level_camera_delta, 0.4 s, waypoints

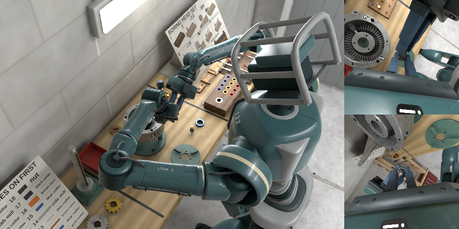R -5 1008 884, -38 56 -73, 78 63 7, 20. L -15 1016 856, 23 90 36, 94 -12 -30, 17. Base. Camera 1219, 0 76 65, 100 0 0

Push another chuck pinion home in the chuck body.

R501499501500500500515 L500499500500500501483 B499500500
